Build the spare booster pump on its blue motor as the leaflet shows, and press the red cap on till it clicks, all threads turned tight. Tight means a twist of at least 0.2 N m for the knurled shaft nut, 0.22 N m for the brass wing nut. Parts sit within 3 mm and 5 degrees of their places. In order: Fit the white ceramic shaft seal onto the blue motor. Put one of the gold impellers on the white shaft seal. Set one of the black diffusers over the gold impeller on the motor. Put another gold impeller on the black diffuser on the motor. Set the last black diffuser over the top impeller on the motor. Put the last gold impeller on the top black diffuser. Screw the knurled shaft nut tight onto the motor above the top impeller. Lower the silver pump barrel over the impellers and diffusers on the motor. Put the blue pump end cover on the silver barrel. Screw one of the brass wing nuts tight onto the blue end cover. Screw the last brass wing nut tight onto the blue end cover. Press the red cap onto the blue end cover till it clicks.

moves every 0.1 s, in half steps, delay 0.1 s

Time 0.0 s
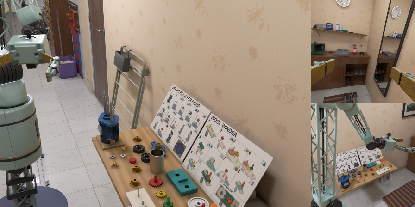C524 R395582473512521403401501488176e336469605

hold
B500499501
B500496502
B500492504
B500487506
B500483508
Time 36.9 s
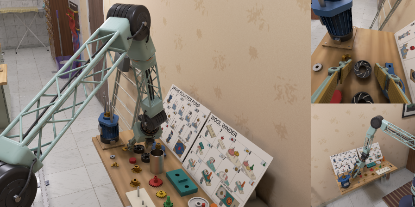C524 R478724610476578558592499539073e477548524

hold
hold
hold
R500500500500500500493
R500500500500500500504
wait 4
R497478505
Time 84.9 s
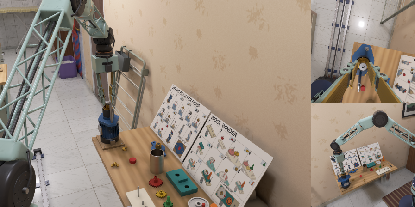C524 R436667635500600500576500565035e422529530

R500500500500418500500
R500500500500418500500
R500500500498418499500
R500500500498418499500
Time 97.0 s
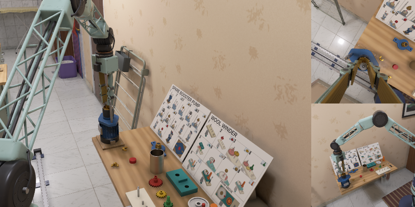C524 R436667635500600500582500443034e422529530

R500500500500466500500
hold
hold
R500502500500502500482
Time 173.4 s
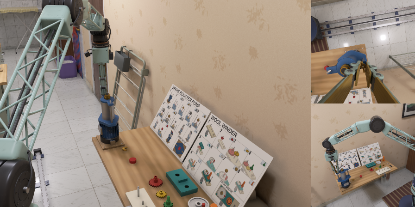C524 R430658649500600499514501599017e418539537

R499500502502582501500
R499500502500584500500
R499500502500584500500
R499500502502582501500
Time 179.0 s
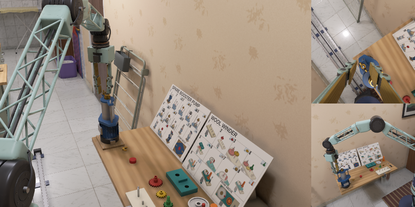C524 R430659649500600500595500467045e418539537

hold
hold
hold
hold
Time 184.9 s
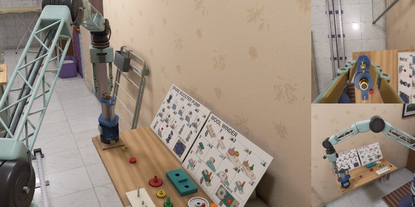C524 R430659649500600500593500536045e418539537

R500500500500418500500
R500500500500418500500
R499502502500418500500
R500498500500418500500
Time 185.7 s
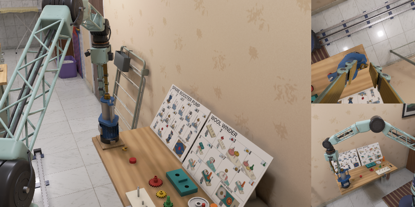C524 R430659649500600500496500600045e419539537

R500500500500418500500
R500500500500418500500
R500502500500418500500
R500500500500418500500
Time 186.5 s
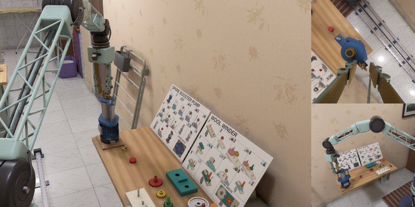C524 R430659649500600500404500529045e419539537

R500500500500418500500
R500498500500418500500
R500500500500418500500
R500502500500418500500
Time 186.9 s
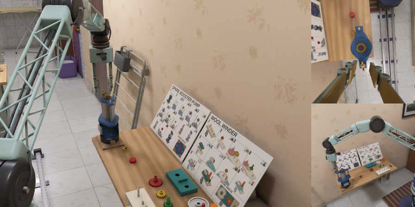C524 R430659649500600500408500461045e419539537

R500500500500418500500
R500498500500418500500
R500500500500418500500
R500500500500418500500
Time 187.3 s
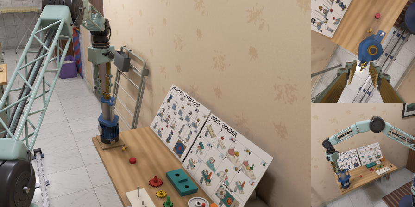C524 R430659649500600500448500414045e419539537

R500500500500418500500
R500500500500418500500
R500500500500418500500
R500500500500420500500
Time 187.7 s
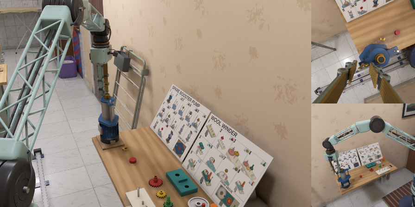C524 R430659649500600500500500400045e419539537

R500500500500420500500
R500500500500418500500
R500500500500418500500
R500500500500418500500
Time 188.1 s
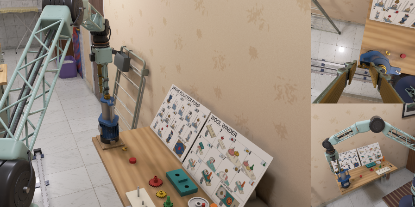C524 R430659649500600500558500418045e419539537

R500500500500418500500
R500500500500418500500
R500500500500434500500
R500500500500466500500
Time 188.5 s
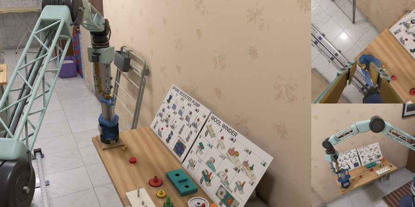C524 R430659649500600500594500466045e418539537

hold
hold
R500500500500502500466
hold
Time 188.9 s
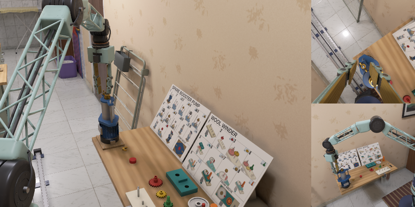C524 R430659649500600500594500467045e418539537

hold
hold
hold
hold
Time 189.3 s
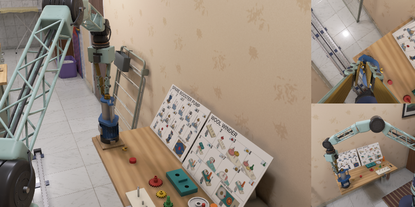C524 R430659649500600500594500466017e419539537

hold
R500500500500500500493
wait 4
R497500501500534500500
R497500501500568500500
R500500500500582500500
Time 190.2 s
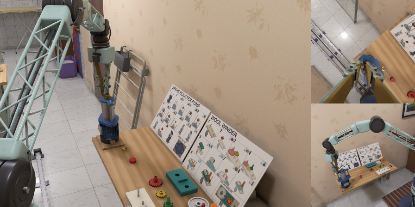C524 R430659649500600500579500438017e419539537

R500500500500582500500
R499500502500584500500
R497500501500582500500
R497500501500582500500
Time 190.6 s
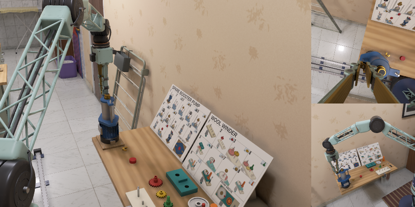C524 R430659649500600500535499406017e419539537

R497500501500582500500
R499500502500582500500
R499500502500582500500
R497500501502582501500
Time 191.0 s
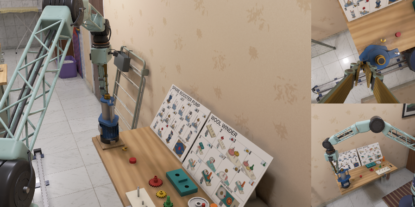C524 R430659649500600499475499403017e419539537

R497500501502582501500
R497500501500584500500
R499500502500584500500
R499500502500582500500
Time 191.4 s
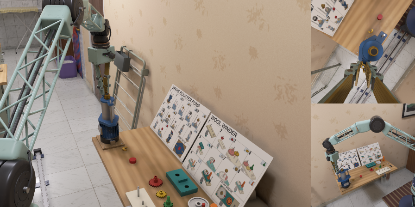C524 R430659649500600500418500443017e419539537

R499500502502582501500
R499500502500582500500
R499500502500582500500
R499500502500582500500
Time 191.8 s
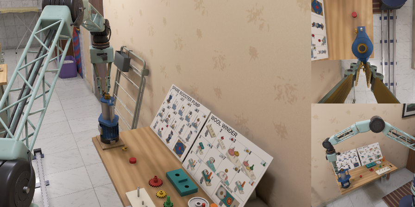C524 R430659649500600499400500493017e419539537

R499500502503582499500
R499500502503582499500
R499500502500582500500
R499500502499582502500
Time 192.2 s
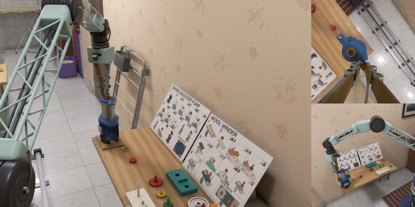C524 R430659649501600500415501552017e418539537

R499500502500582500500
R499500502503582499500
R499500502503582499500
R499500502502582501500
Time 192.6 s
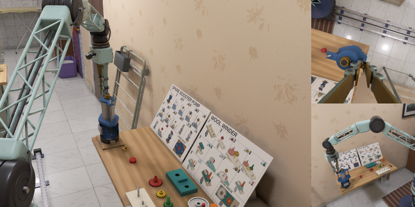C524 R430659649501600500468500595017e418539537

R499500502500582500500
R499500502502582501500
R499500502502582501500
R500500500502582501500
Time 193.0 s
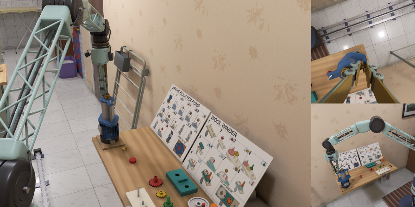C524 R430659649500600500529500596017e418539537

R499500502500582500500
R499500502500582500500
R499500502500582500500
R500500500502582501500
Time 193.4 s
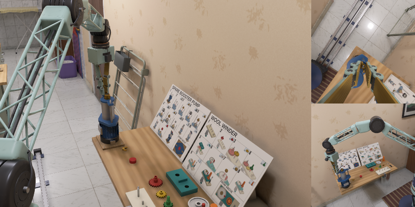C524 R430659649500600499574500567017e418539537

R500500500502582501500
R500500500500582500500
R499500502500572500528
R499500502500542500500
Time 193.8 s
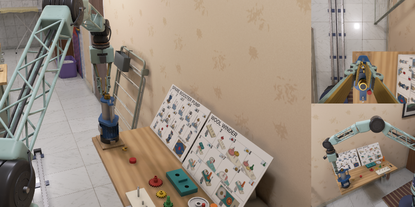C524 R430659649500600500599500514017e419539537

hold
hold
hold
hold
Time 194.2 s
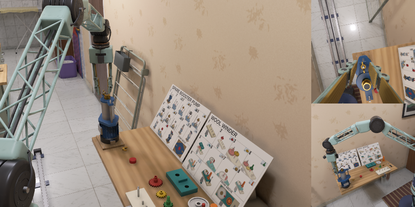C524 R430659649500600500600500508045e419539537

R501500498500490500500
R501500498500460500500
R500500500500430500500
R500500500500418500500
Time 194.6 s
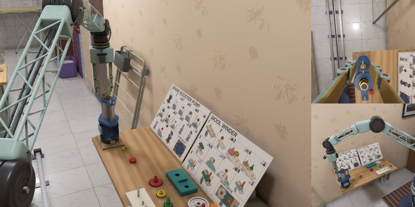C524 R430659649500600500593500536045e419539537

R500500500500418500500
R500500500500420500500
R500500500500420500500
R500500500500418500500
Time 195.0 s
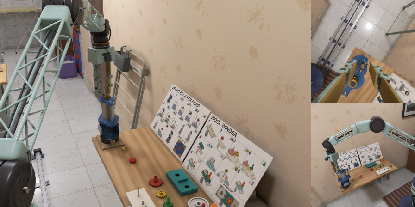C524 R430659649500600500556500583045e419539537

R500498500500418500500
R500500500500420500500
R500500500500420500500
R500500500500420500500
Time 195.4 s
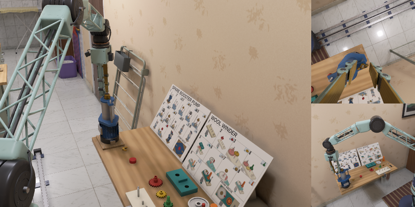C524 R430659649500600500498500600045e419539537

R500500500498418499500
R500500500498418499500
R500500500500420500500
R500500500500420500500
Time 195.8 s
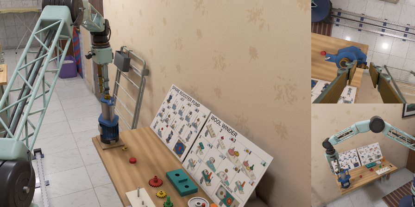C524 R430659649500600500441500580045e418539537

R500498500500420500500
R500500500500418500500
R500500500500424500500
R500500500500454500500
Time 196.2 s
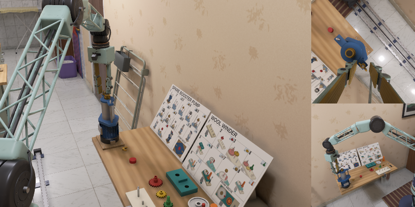C524 R430659649500600500404500528045e418539537

R500502500500484500500
hold
R500500500500502500466
hold
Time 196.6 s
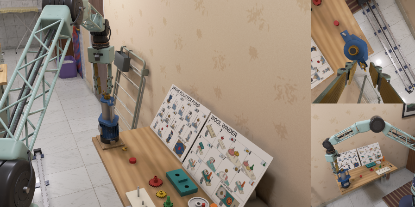C524 R430659649500600500403500526040e419539537

hold
hold
hold
hold
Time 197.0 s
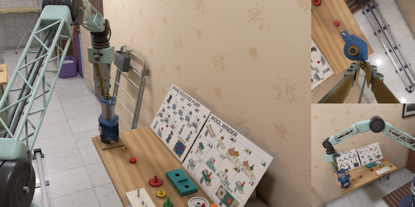C524 R430659649500600500404500526017e419539537

hold
R498498499500500500493
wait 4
R498498499499534502500
R498498499500568500500
R498498499500582500500
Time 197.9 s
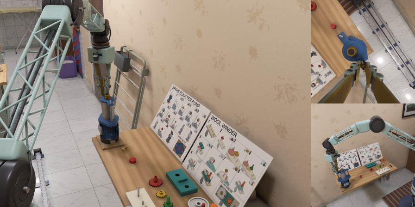C524 R430659649501600500417500555017e419539537

R498498499500582500500
R498498499499582502500
R498498499499584502500
R497498501500584500500
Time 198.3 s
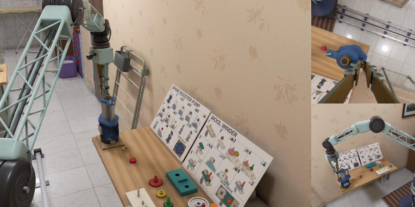C524 R430659649500600500464501593017e419539537

R497498501500582500500
R497498501502582501500
R497498501502572501500
R497498501502552501500
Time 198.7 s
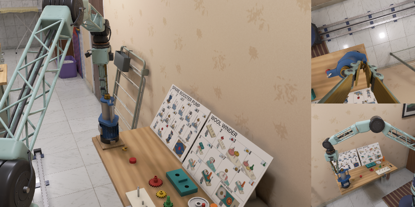C524 R430659649501600500513500599017e419539537

R497498501500536500500
R497498501500530500500
R497498501500530500500
R497498501502530501500
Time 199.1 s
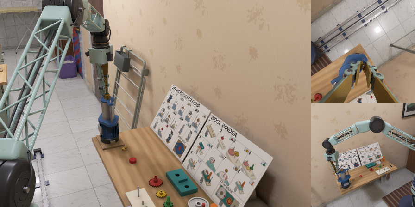C524 R430659649501600499536500593017e418539537

R500500500500500500500
hold
hold
hold
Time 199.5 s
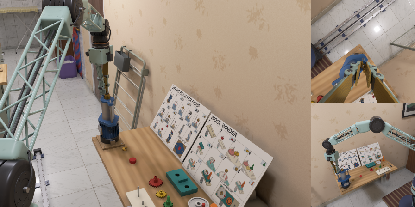C524 R430659649501600499536500593017e418539537

hold
R500500500500500500515
hold
R500500500501500503500
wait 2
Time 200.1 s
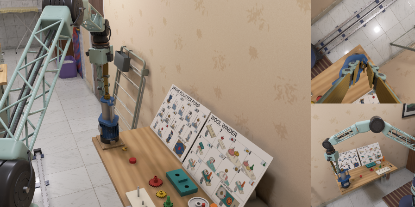C524 R430659649500600500536500593032e419539537

hold
hold
hold
R502476501
R506452501498500499500
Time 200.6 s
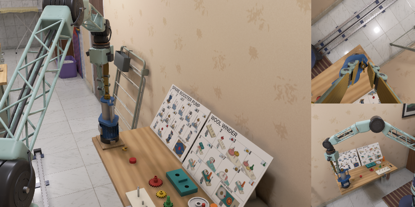C524 R430658649500600500536500593032e419539537

R524426505496496500500
R548424512493492501524
R570448516489490504500
R583476517487492509500
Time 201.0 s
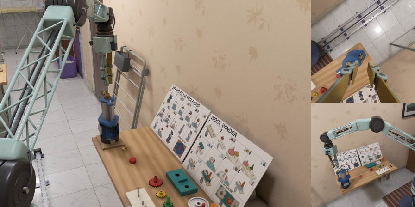C524 R439642651499600496531504595033e424542539

R589514509490492517500
R587544489499492526500
R572568466501490529500
R556584452501488529500
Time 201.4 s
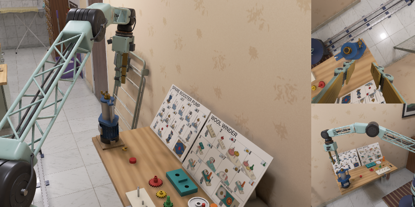C524 R458652648482598492522512597056e441554542

R537596445501488529500
R527592438502490528500
R521590437504492524500
R517594437505492522500
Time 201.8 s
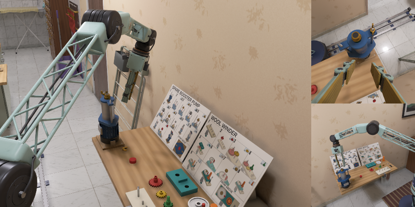C524 R463670637465593492513514598056e454554538

R516592434507494523500
R515592436509494522500
R515592436510496520500
R511596439510496520500
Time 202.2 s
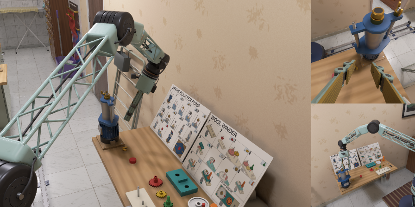C524 R466690623451587496506509599056e465556534

R512594443511498519500
R507586452511498514500
R502570463508498511500
R497556479505500504500
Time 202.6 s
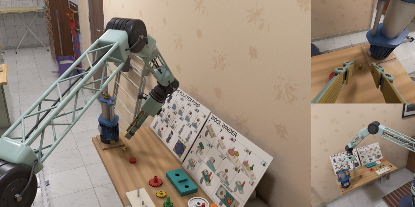C524 R467708613441581501504501600056e475563533

R496532489502500501500
R497512496
hold
R500500500500500500500
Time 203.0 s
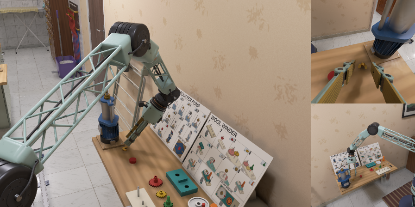C524 R467713611440580502504500600056e476565533

hold
hold
R496510500
R490526502
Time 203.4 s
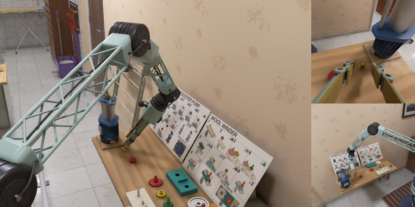C524 R466713611440580502504500600056e476565533

R486542502
R484548501
R487540500
R491528500
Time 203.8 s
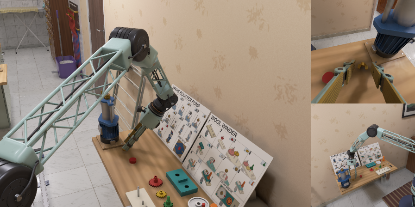C524 R463723612440580502504501600056e476571536

R497512501
hold
hold
R501498498500500500476
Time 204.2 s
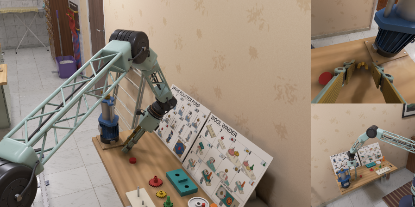C524 R463724612440580502504500600056e476572537

hold
R500500500
hold
hold
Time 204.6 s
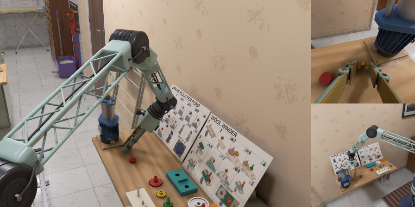C524 R463724612440580502504500600038e476572537

hold
hold
R500500500500502500492
hold
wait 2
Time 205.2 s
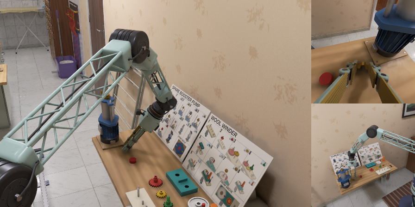C524 R463724612440580502505500600038e476572536

hold
R501478503501496494500
R504454506502492487500
R508434511500484476500
R512430517499478464500
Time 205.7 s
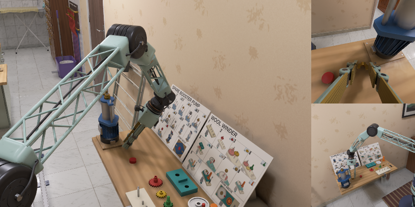C524 R464714613449586500497498600038e471563535

R514420522500472453500
R518414528504468444500
R518414531509464440500
R518414531512464437500
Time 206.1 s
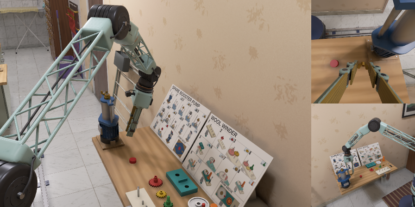C524 R468697619484599497473498596038e453545533

R518414531517464437500
R517414530520466441500
R508422524521470448500
R500430518521474457500
